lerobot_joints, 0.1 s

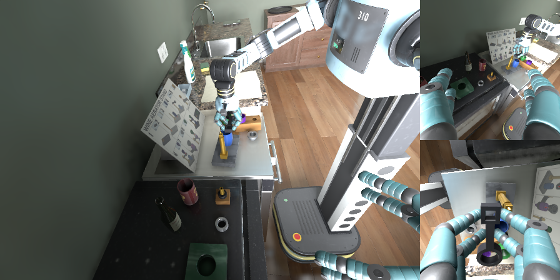R joints 60 15 -67 86 60 -100 73, 469 -19 200, -1 1 -100, 98 -17 -1, 21, tips 18 -18 130, 19 20 131, -19 11 131, -19 -12 130. L joints -36 41 71 106 -57 93 -144, 323 466 400, 64 -68 -36, -69 -71 11, 112, tips 19 66 131, 19 -66 131, -19 -66 131, -19 66 131. Torso joints 870. Base. Camera 470 578 677, 11 -73 -67, -99 -1 -15
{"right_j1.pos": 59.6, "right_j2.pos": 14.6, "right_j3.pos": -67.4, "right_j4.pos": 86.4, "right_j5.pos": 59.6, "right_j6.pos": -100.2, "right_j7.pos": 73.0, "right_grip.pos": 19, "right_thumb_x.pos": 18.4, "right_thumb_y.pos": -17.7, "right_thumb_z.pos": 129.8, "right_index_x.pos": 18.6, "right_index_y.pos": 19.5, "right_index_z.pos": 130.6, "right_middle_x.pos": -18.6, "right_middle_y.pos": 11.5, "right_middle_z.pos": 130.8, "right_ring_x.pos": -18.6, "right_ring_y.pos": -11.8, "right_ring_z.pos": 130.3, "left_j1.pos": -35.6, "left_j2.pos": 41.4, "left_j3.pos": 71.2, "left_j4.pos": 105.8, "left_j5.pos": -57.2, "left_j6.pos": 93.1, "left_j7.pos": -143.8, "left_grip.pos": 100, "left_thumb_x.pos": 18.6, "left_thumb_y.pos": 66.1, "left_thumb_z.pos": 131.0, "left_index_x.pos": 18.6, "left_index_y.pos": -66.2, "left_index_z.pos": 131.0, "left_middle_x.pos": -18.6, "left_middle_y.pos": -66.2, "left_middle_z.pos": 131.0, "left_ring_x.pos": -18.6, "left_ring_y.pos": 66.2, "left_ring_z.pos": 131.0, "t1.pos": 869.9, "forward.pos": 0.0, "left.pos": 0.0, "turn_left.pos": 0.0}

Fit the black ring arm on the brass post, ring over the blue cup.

{"right_j1.pos": 61.7, "right_j2.pos": 13.1, "right_j3.pos": -66.6, "right_j4.pos": 79.1, "right_j5.pos": 59.4, "right_j6.pos": -99.2, "right_j7.pos": 69.6, "right_grip.pos": 6, "right_thumb_x.pos": 18.4, "right_thumb_y.pos": 7.1, "right_thumb_z.pos": 117.0, "right_index_x.pos": 18.6, "right_index_y.pos": -19.2, "right_index_z.pos": 107.0, "right_middle_x.pos": -18.6, "right_middle_y.pos": -26.2, "right_middle_z.pos": 102.7, "right_ring_x.pos": -18.6, "right_ring_y.pos": 24.5, "right_ring_z.pos": 103.7, "left_j1.pos": -35.6, "left_j2.pos": 41.4, "left_j3.pos": 71.3, "left_j4.pos": 105.8, "left_j5.pos": -57.2, "left_j6.pos": 93.2, "left_j7.pos": -143.8, "left_grip.pos": 100, "left_thumb_x.pos": 18.6, "left_thumb_y.pos": 66.1, "left_thumb_z.pos": 131.0, "left_index_x.pos": 18.6, "left_index_y.pos": -66.2, "left_index_z.pos": 131.0, "left_middle_x.pos": -18.6, "left_middle_y.pos": -66.2, "left_middle_z.pos": 131.0, "left_ring_x.pos": -18.6, "left_ring_y.pos": 66.2, "left_ring_z.pos": 131.0, "t1.pos": 869.9, "forward.pos": 0.0, "left.pos": -0.1, "turn_left.pos": 0.0}
